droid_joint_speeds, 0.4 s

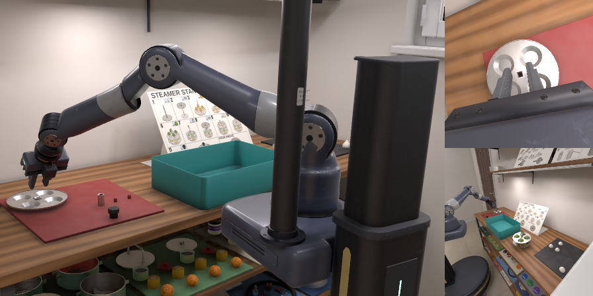R joints -48 74 42 -37 39 62, 622 491 66, 60 11 -79, 17 -98 0, 28. Torso joints 533. Base. Camera -816 731 543, 84 -48 -26, -49 -87 3

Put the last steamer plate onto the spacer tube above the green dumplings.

[-0.02, 0.04, -0.06, 0.00, 0.02, 0.01, 0.74, 0.000, 0.000, 0.000, 0.000]
